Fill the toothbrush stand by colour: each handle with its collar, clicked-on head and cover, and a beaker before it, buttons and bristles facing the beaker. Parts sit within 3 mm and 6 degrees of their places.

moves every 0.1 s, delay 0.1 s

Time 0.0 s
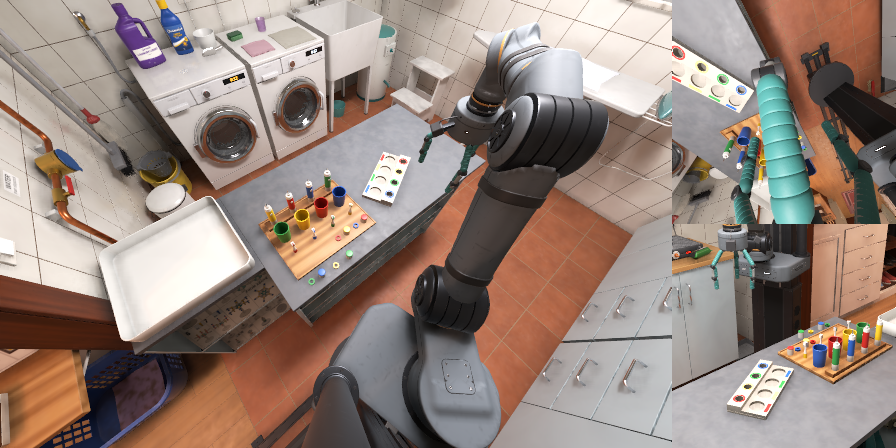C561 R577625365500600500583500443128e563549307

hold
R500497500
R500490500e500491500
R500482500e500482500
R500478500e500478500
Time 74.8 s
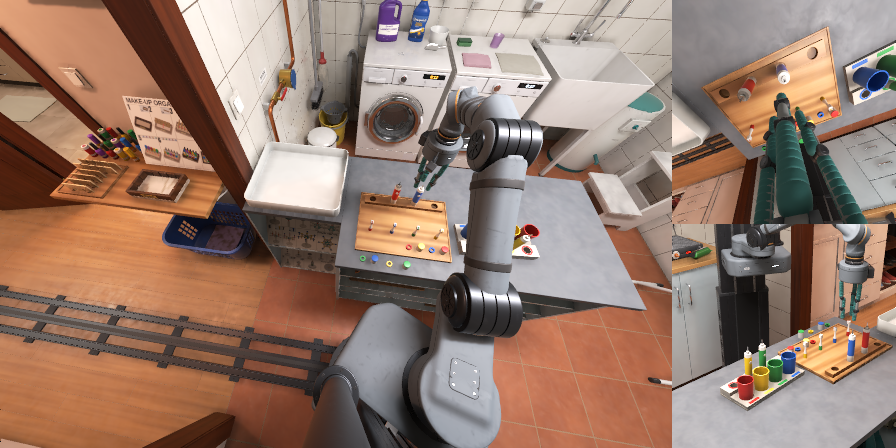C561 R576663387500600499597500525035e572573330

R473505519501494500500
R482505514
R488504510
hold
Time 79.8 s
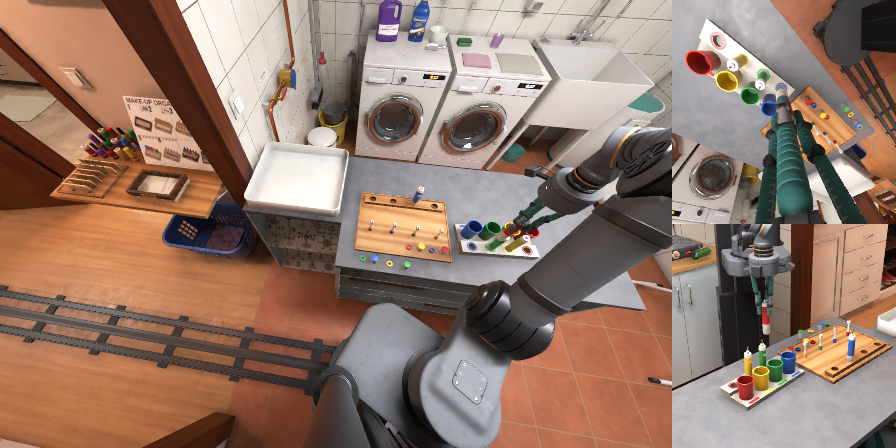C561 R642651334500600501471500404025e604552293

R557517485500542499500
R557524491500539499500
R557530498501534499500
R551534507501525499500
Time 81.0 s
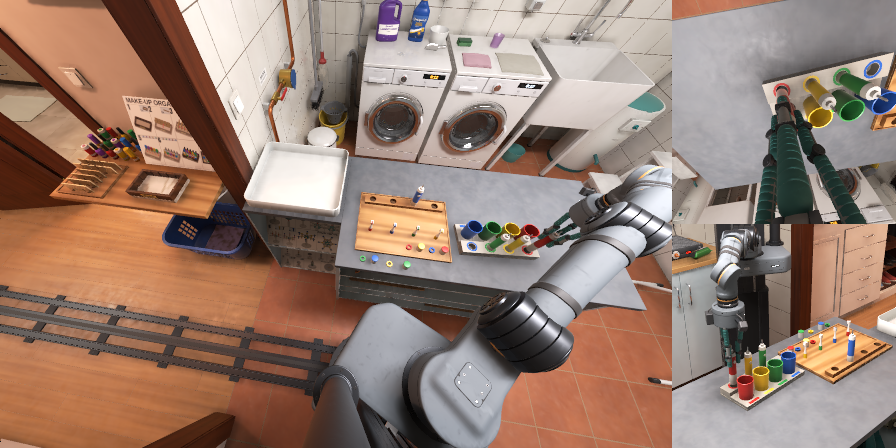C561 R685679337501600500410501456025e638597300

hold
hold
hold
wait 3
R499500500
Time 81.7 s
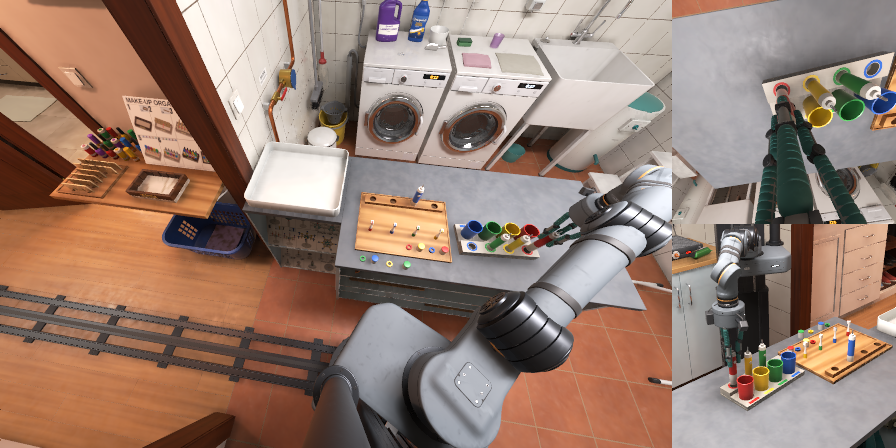C561 R685679337501600501410501456025e638597301

R498500499
R498501498
R499503499
R500505499
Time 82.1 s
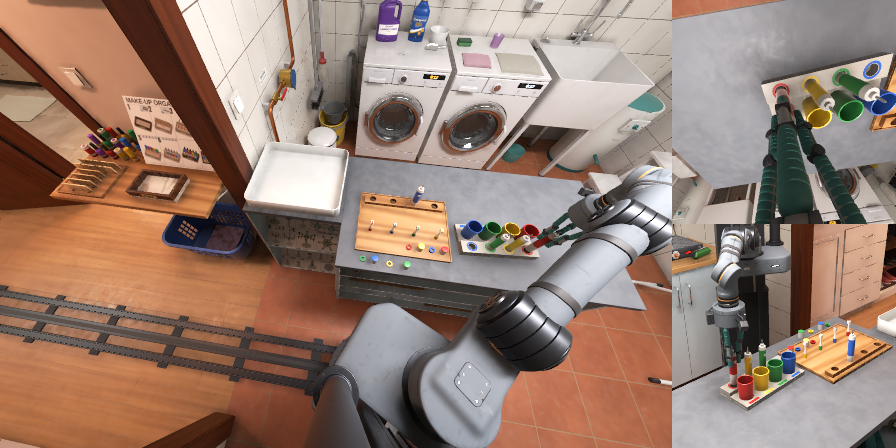C561 R684679337501600501410501456025e638596301

R501505500
R500505500
R500505500
R500505500
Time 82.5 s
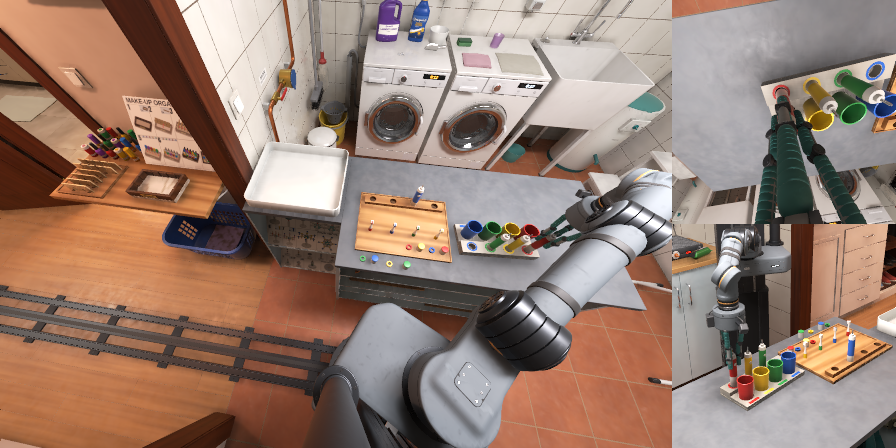C561 R684682337501600501410501456025e638597301

R500505500
R500505500
R500504500
R500504500
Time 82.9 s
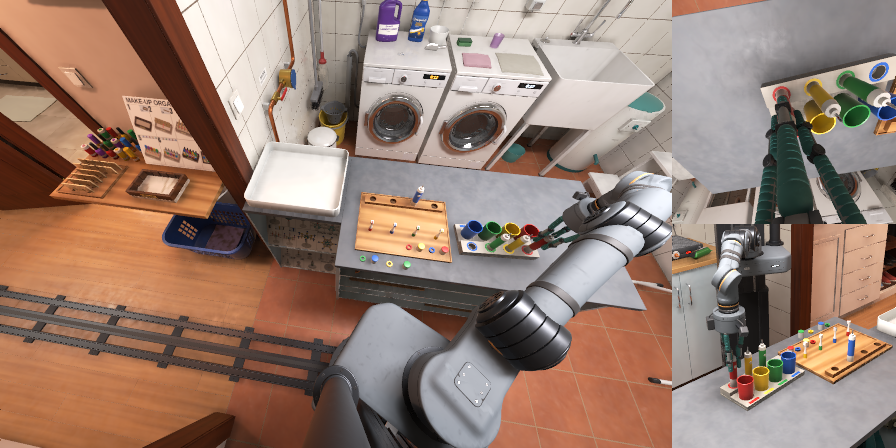C561 R684684337501600500410501456025e638598301

R500505500
R500505500
R500505500
R500504500
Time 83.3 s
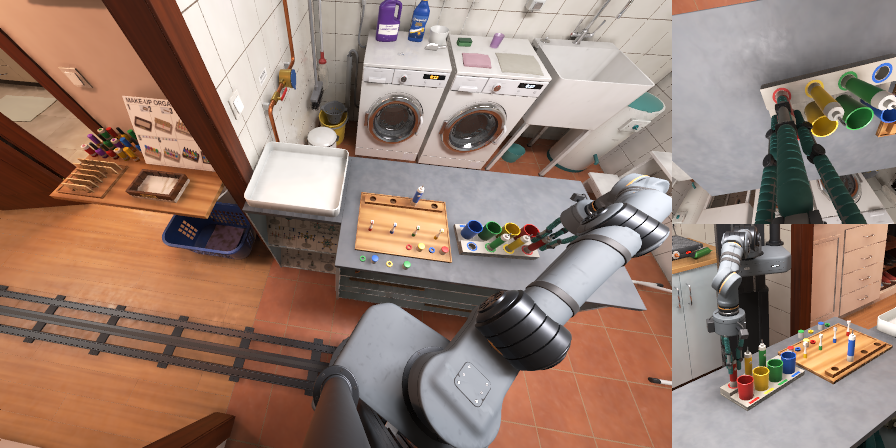C561 R684686337501600501410501456025e638599301

R500503500
R500502500
hold
R500500500
hold
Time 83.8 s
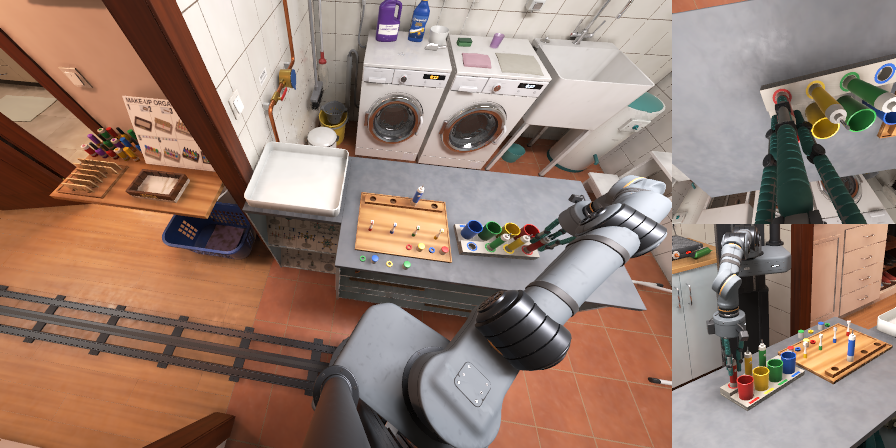C561 R684688337501600501410501456025e638600301

hold
R500500500500500500510
R500500500500500500509
hold
hold
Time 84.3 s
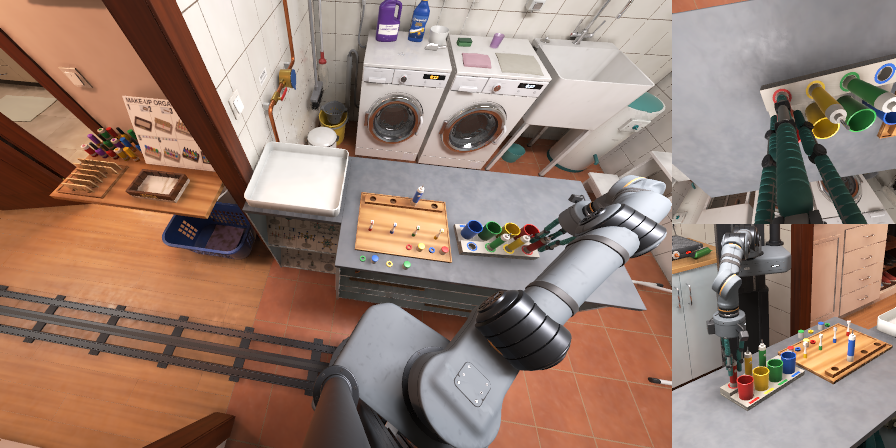C561 R684688337501600501410501456035e638600301

hold
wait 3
R500489500
R500478500
R500467500
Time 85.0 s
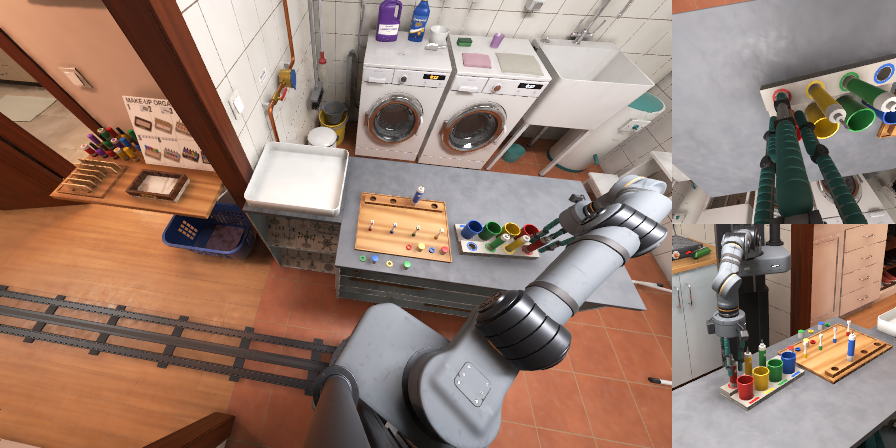C561 R684686337501600500410501456034e638599301

R499463500
R497465501
R491471504500499501500
R477476512500494501500
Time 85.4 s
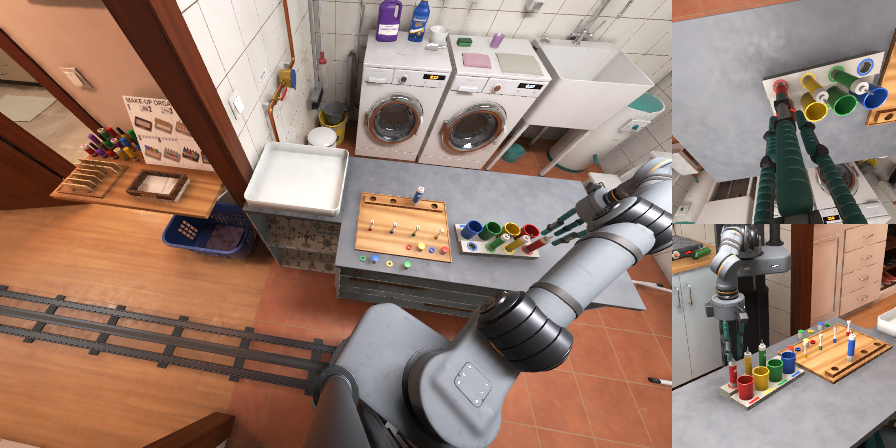C561 R684671337501600501410501456034e637592300

R463480520499486500500
R456485524499476500500
R457490524499467500500
R461494521499461500500
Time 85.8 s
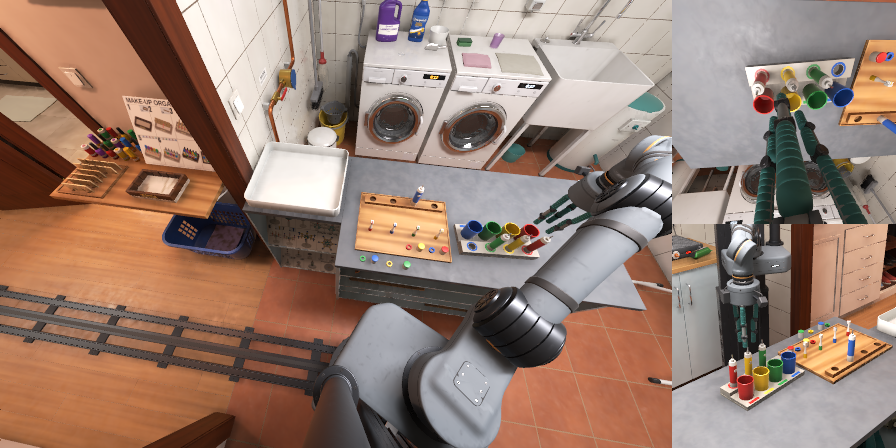C561 R671662344501600501421501438034e628580304

R464495520500459500500
R464496520500459500500
R464498520499459501500
R464499520499459501500
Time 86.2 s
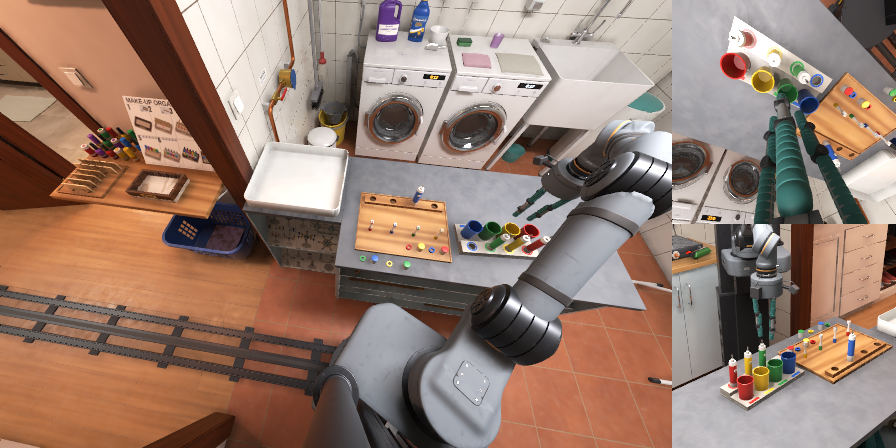C561 R654660353501600501470501405034e617572308

R465500520500459500500
R464500520500459500500
R464500520500459501500
R464501520500460501500
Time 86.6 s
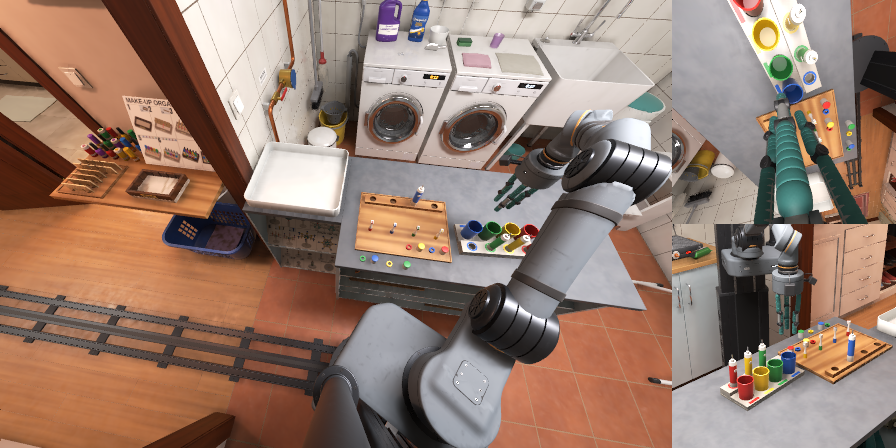C561 R639660362501600500531500405034e609570312

R465502520500460500500
R464503520500459500500
R464503520500459500500
R464503520500459500500
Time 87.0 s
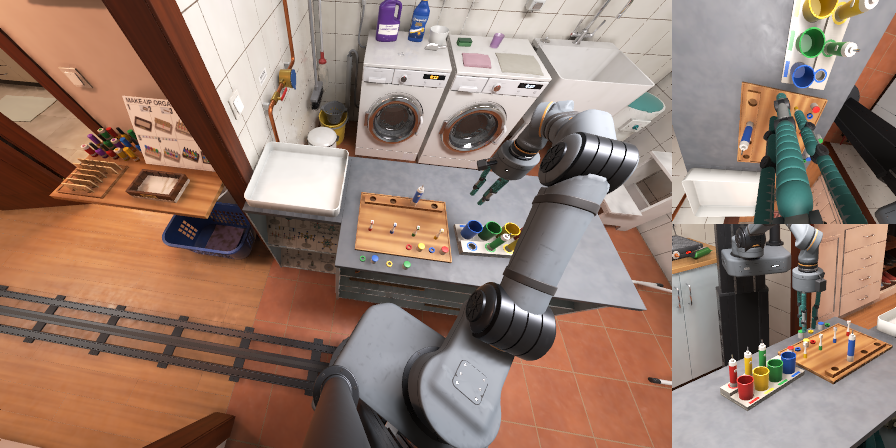C561 R623661370500600500580500440034e601571317

R465504521500459500500
R464504521500459500500
R462505522500460500500
R459506524500466500500
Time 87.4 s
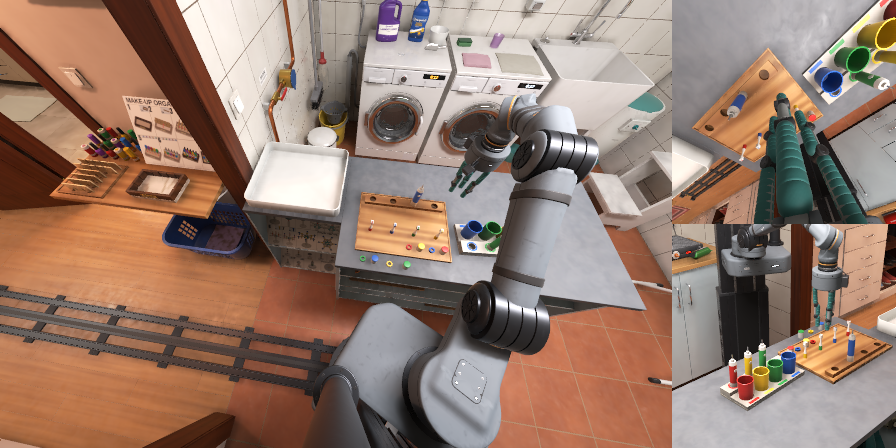C561 R605662380500600500600500505034e590575325

R458507525500473501500
R463507522500484501500
R471506517500493500500
R480504512
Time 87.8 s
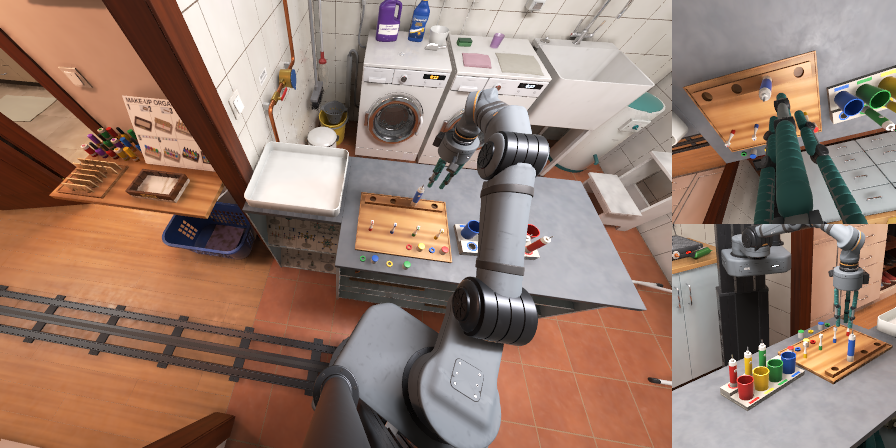C561 R589665389500600500593500538034e580582332

R487502508
R495501505
hold
hold
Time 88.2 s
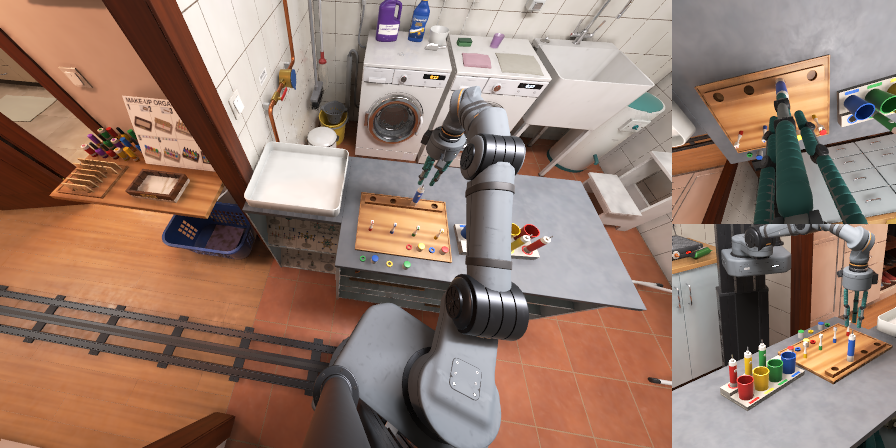C561 R584666393500600500592500538034e577584334

hold
hold
hold
hold
R500510500
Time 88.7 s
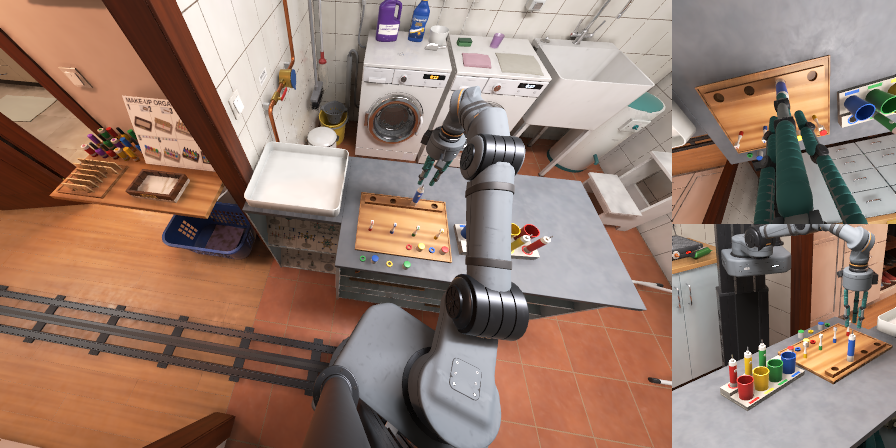C561 R584666393500600500592500538034e578584334

R500521501
R500528501
R500530501
R500531500
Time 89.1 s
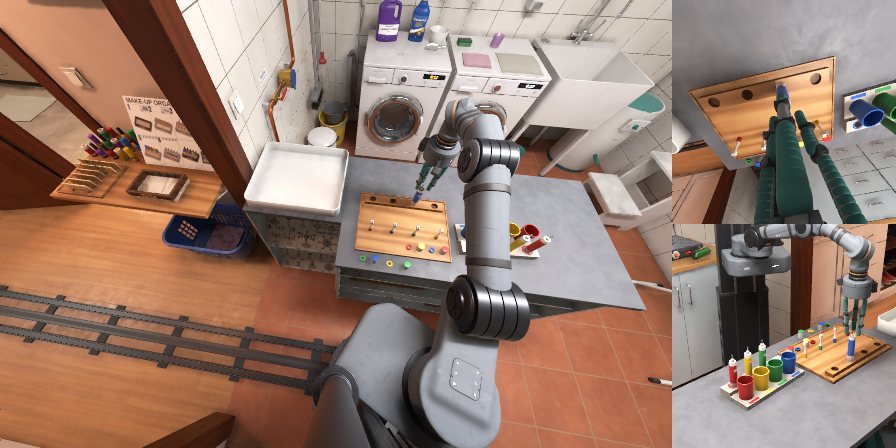C561 R584675393500600500592500538034e578587335

R501529500e504517502
R501522501
R500515501
R499507500
